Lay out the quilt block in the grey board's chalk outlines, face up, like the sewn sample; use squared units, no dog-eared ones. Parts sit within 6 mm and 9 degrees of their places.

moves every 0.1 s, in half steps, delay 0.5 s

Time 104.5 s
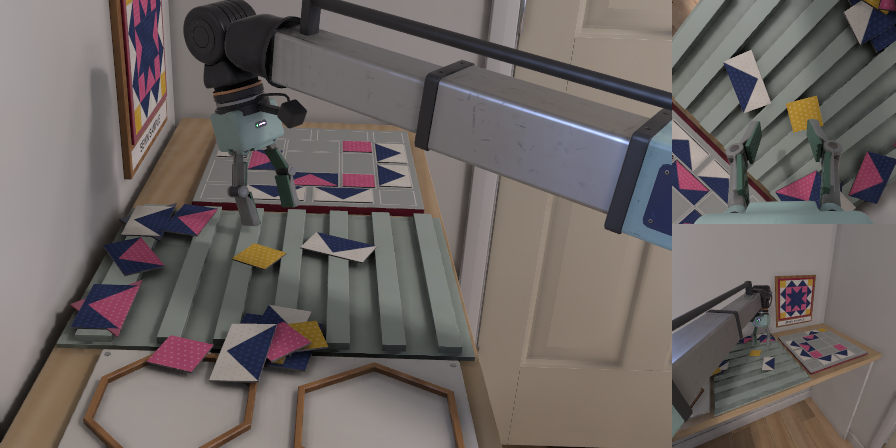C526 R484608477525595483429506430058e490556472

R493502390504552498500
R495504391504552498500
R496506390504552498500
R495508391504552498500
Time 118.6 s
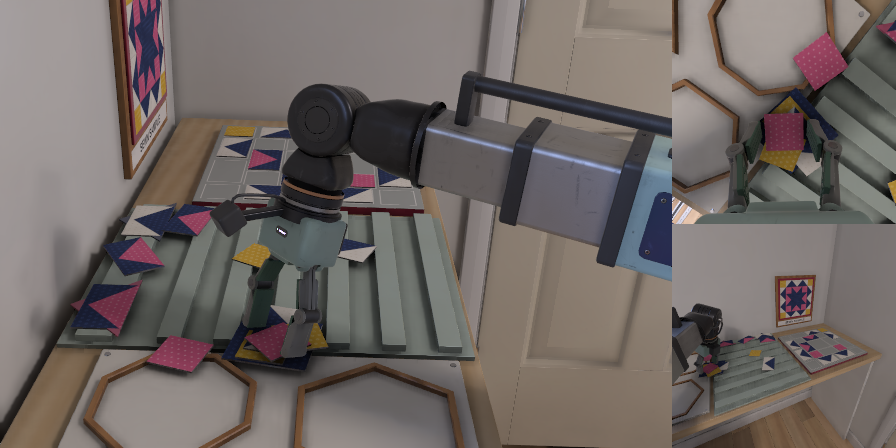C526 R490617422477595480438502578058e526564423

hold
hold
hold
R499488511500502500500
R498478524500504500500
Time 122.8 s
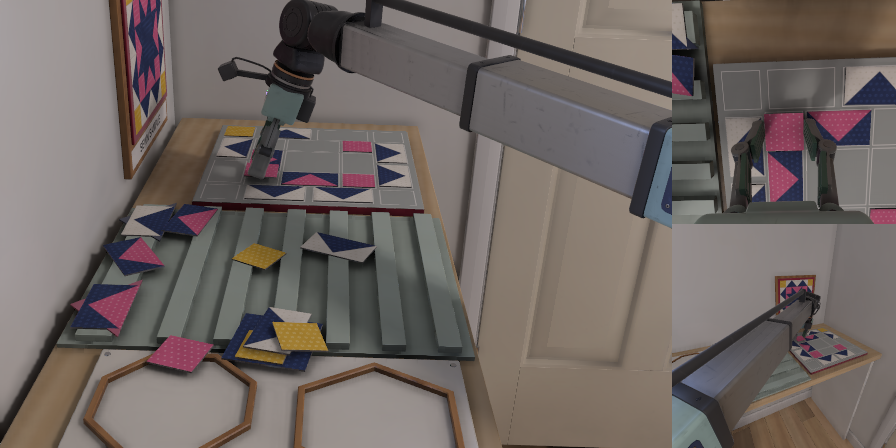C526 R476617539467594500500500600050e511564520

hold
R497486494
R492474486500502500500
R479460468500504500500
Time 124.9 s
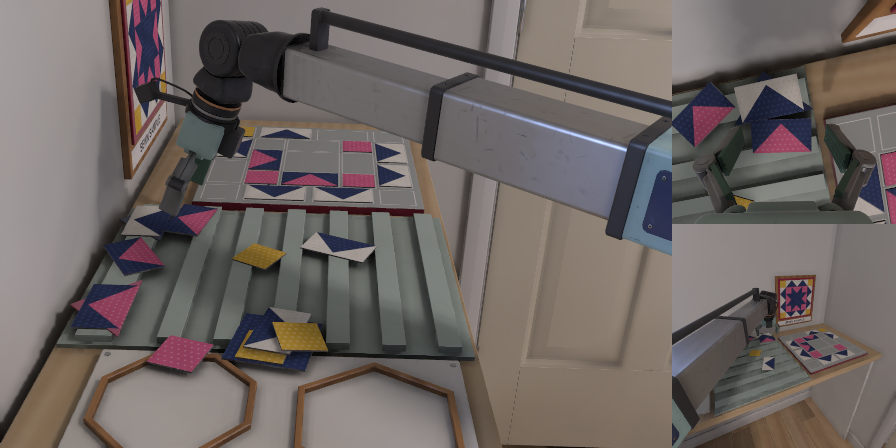C526 R452615499464593506518500598096e492564480

hold
R500510500
R500520500501502503500
R501528498
R503528499
R503524499500500500500
R500518500
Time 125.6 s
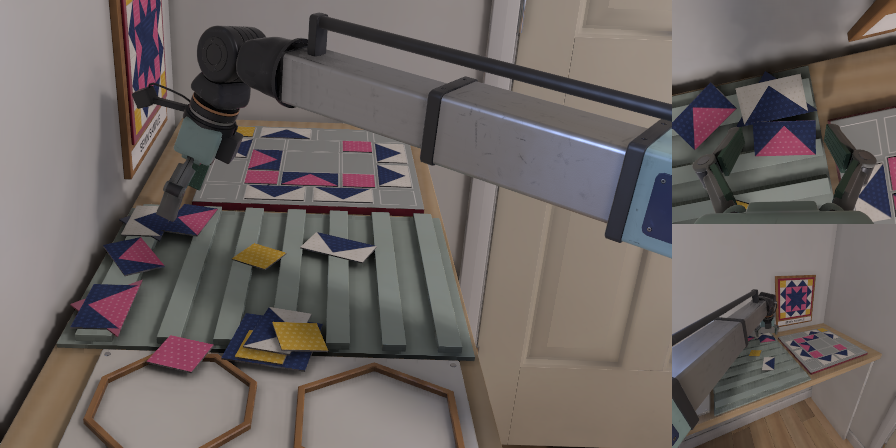C526 R452616499464593506518500598096e492564480

hold
hold
R500500500
hold
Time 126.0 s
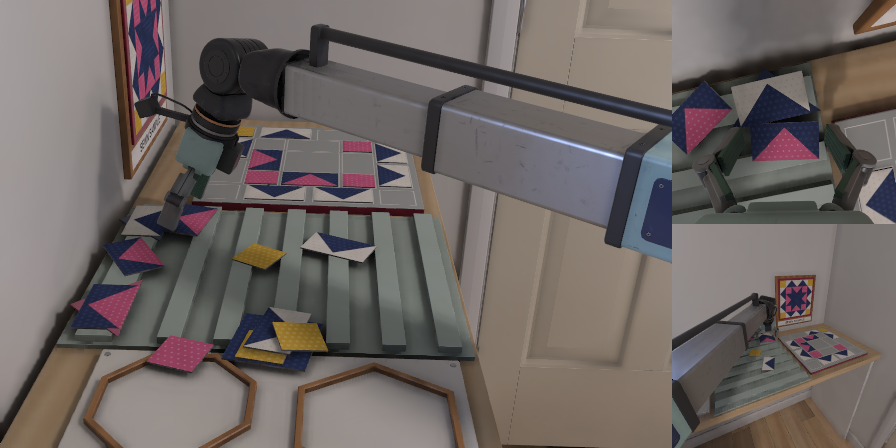C526 R452620499463593507519500598096e493568480

hold
R500500500500500500489
hold
hold
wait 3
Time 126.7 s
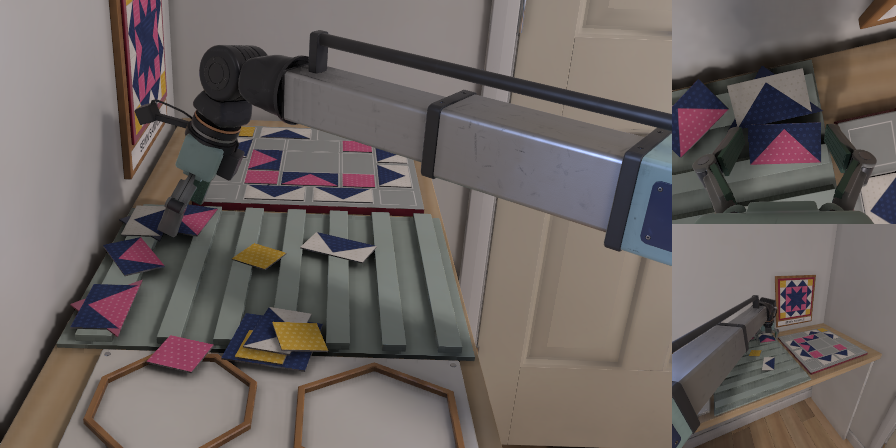C526 R452621499464593507518500598096e493569480

R506488506
R514476515
R532464532500498500500
R552462550500496500500
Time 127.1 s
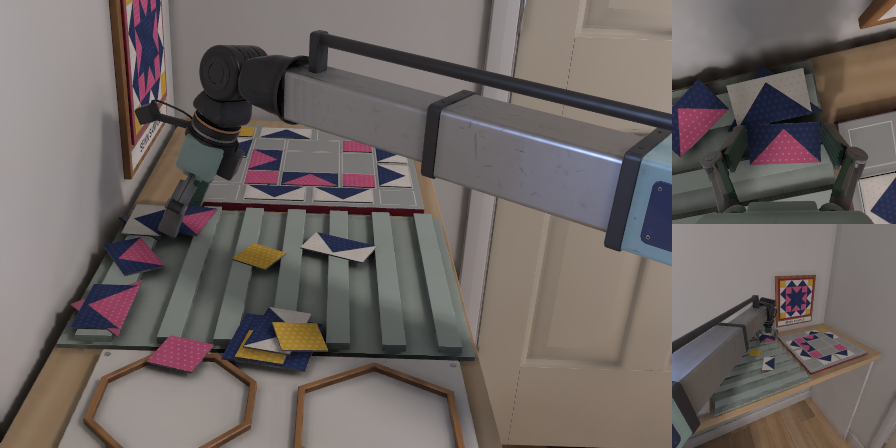C526 R452621499464593507518500598088e493569480

R573466569501494498500
R589470583501492498500
R597476592501492498500
R600482596499492497500
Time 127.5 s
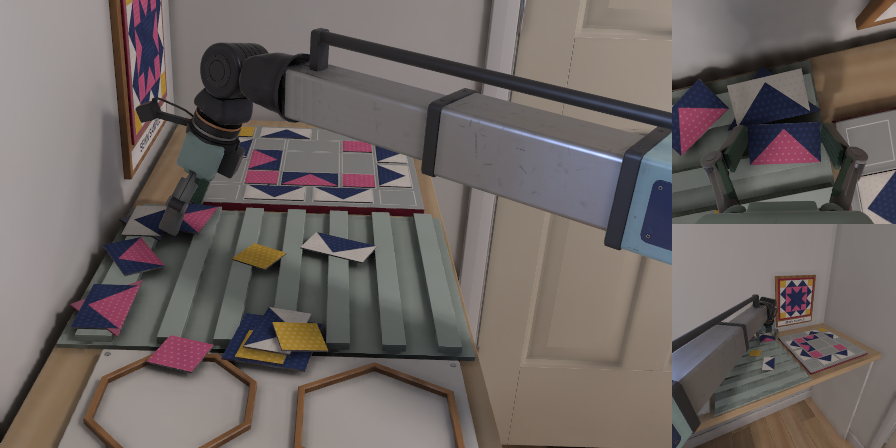C526 R453619500464593507518500598088e494566482

R600488596499492497500
R600492596499492497500
R601496597501492498500
R602500599501492498500
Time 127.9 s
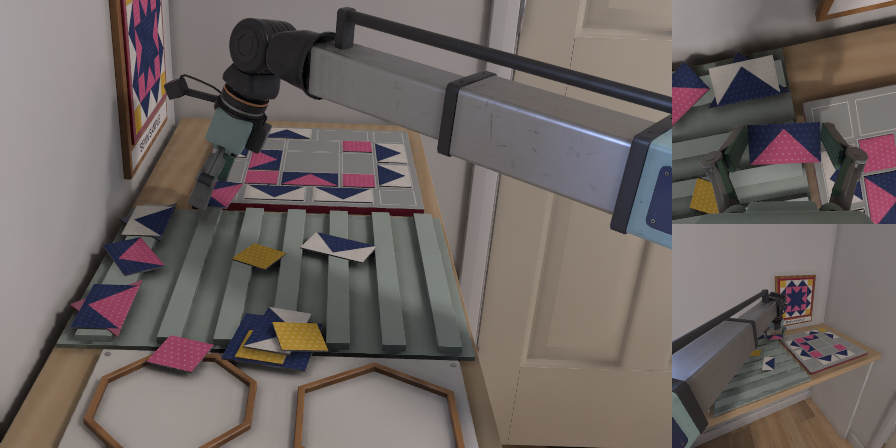C526 R463614509464593506516500599088e502563489

R603504598501492498500
R600506599501492498500
R601512597501492498500
R598516595501492498500
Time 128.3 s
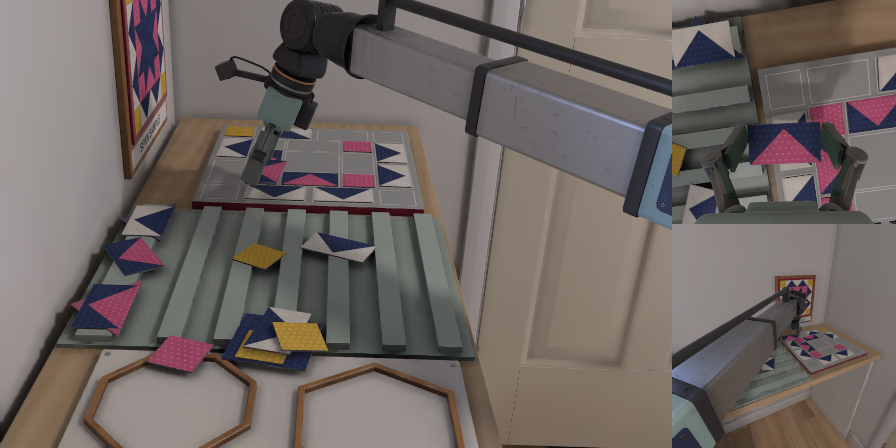C526 R480612527465593504511500599088e519560508

R586522583
R572524568501494498500
R548524546
R528520527
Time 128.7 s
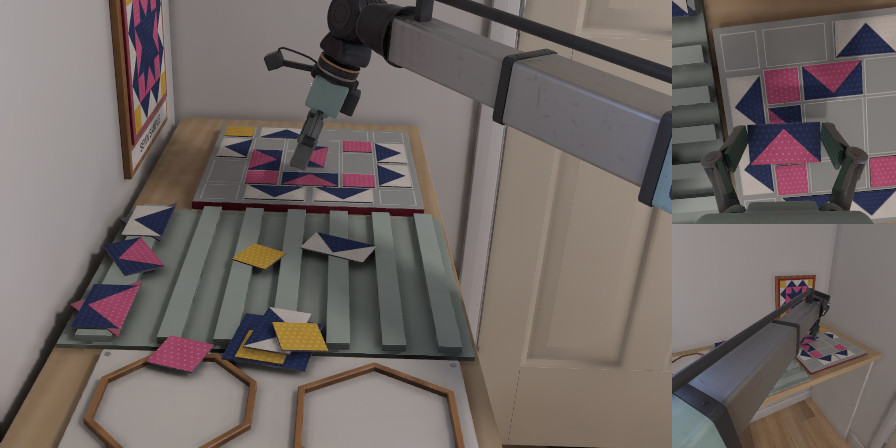C526 R496612542465594503506499600088e532561523

R514514512
hold
hold
hold
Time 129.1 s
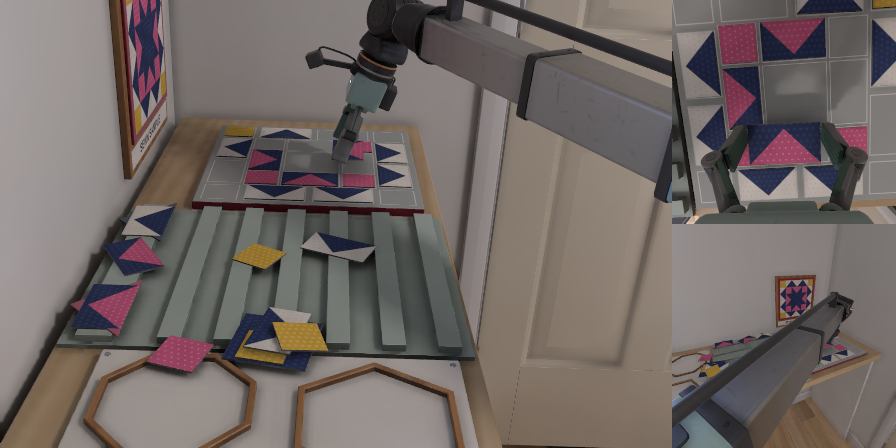C526 R509615555465594502503499600088e541563532

hold
hold
hold
R497508501499500502500
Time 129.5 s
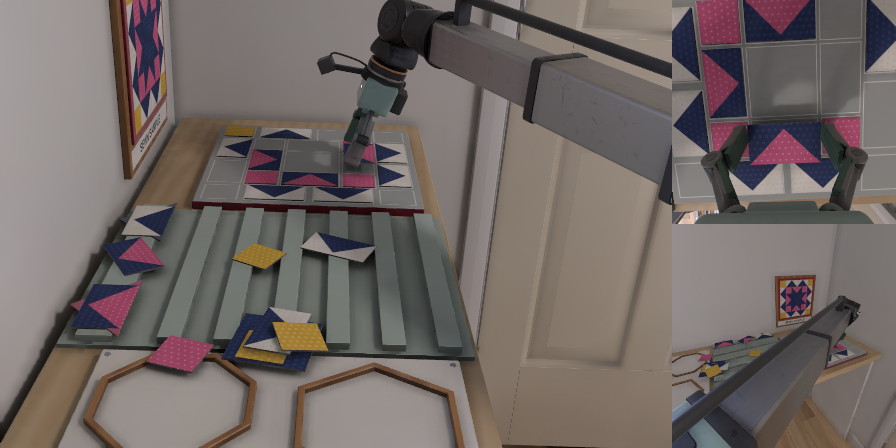C526 R512618558466594502502499600088e544565536

R495514502
R495518502498498503500
R496514502499498502510
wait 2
R500502500
hold
